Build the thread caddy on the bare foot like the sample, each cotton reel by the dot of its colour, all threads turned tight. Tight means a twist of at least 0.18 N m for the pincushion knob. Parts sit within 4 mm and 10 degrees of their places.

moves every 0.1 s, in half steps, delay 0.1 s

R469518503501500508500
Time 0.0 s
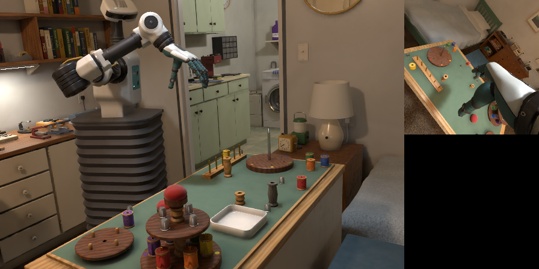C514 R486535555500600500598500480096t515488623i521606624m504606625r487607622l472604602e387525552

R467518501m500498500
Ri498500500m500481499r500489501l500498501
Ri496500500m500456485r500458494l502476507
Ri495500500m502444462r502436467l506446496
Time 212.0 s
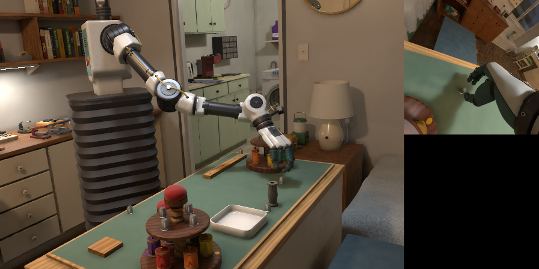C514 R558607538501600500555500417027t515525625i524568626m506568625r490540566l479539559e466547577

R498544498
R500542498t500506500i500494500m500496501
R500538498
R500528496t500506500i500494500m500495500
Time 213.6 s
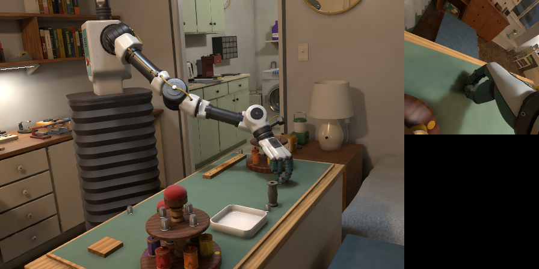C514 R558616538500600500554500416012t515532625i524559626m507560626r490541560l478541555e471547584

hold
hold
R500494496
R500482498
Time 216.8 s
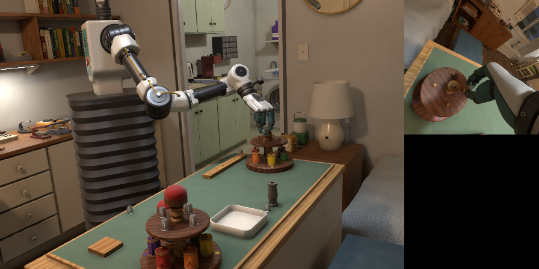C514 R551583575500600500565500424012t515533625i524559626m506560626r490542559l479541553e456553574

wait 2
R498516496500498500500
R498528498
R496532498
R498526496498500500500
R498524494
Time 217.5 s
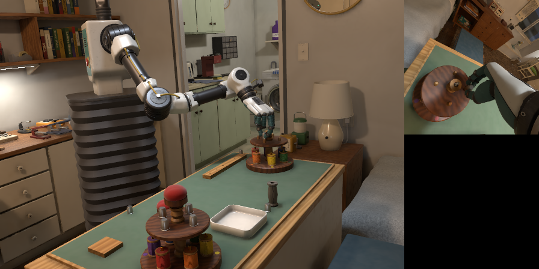C514 R551587576500600500566500425012t515533625i524559626m506560626r490542559l479541553e455555576

R498524496t500506499i500496499m500497498
Rt500502500i500499500m500499500
Rt500499500i500501500m500501500
R498504496t500497500i499504500m500503500
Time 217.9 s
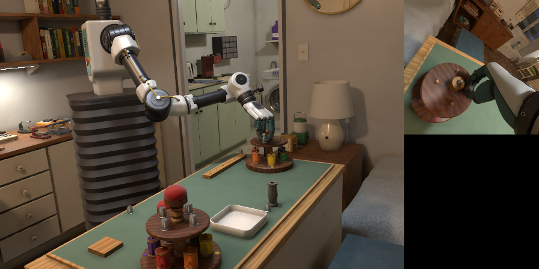C514 R551590576500600499566500425013t515532625i524559626m506560626r490542559l479541553e454556577

R498504496t500495500i500506500m500505500
Rt500493499i500508499m500507499r500499503l500499502
Rt500497499i500505499m500505499r500499505l500500503
Rl500500503
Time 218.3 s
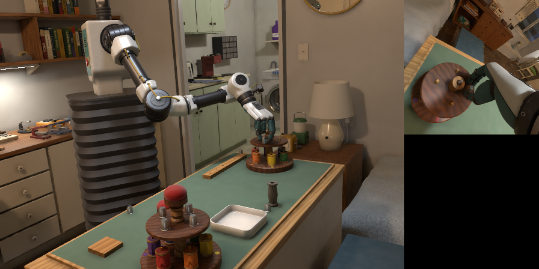C514 R551590576500600499566500425025t515526625i524566626m506566626r490541560l479540554e454556577

Rt500501500r500499504l500500503
Rm500499500r500500502
Rr500500502
Ri500499500l500500501
hold
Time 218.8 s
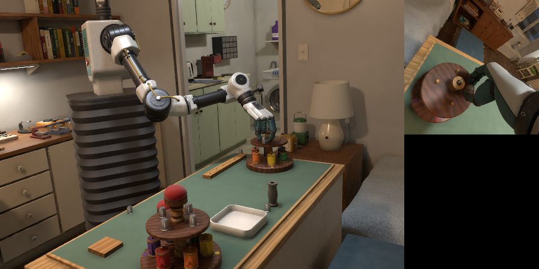C514 R551590576500600499566500425025t515526625i524567625m506567625r490541566l478540559e454556577

Rl500499501
R498496496
R498482496
R494470496t500499500i500501500m500501500
R488464501500498500500
R474464509500496500500
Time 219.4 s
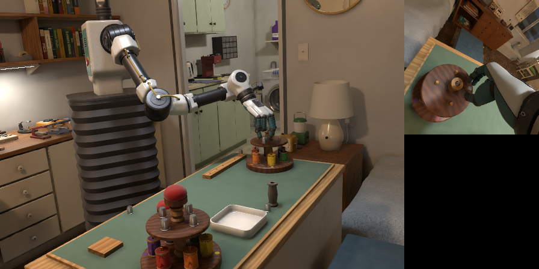C514 R550586576500600499566499425026t515526625i524567625m506567625r490541566l478539559e454554575

R461466518502494500500
R449476530502492500500
R450494546500492500500
R455518568500492500500
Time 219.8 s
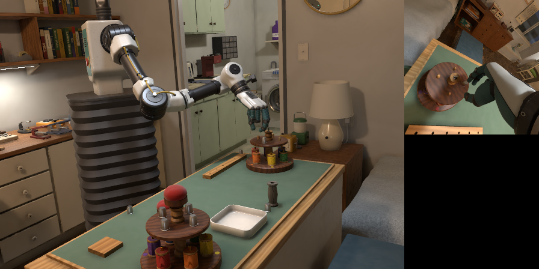C514 R543580581500600500569500428027t515526625i524567625m506568625r490541566l478539559e450554570

R466538588502494500500
R472554597502494502500
R479562601500494500500
R480566597500494500500
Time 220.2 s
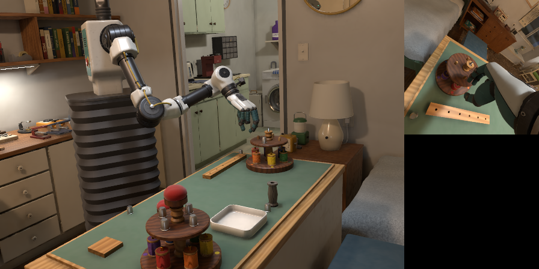C514 R537587599500600500572500431027t515525625i524567625m506568625r490541566l478539559e445567592

R482568595
R486566587502496500500
R487560577500496500500
R491550558500496500500
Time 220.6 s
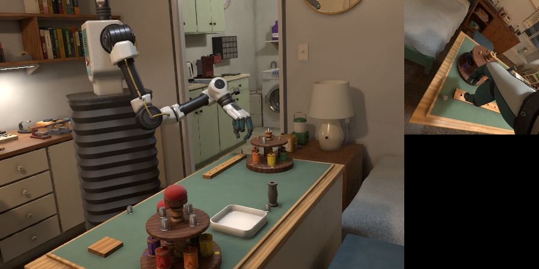C514 R534599618500600500574500433027t515525625i524567625m506568625r490541566l478539559e439573613

R494538538
R495526518
R496514504
hold
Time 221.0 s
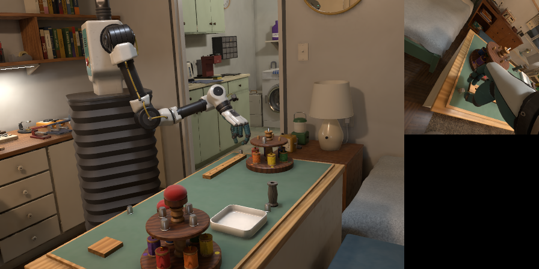C514 R533606626500600500575500434027t515525625i524567625m506568625r490541566l478539559e437574619

hold
R500502496
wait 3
R498518496
R498532496
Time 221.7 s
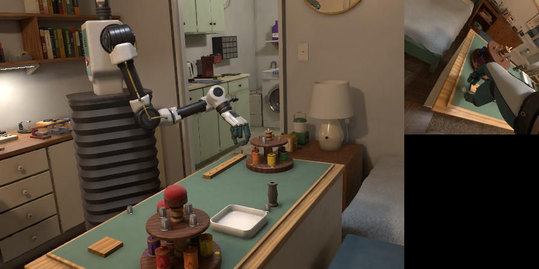C514 R533606626500600500575500434027t515525625i524567625m506568625r490541566l478539559e437574619

R498544496
R500544498t500506500i500495500m500496500
R500538498
R498526498t500506500i500495500m500496500
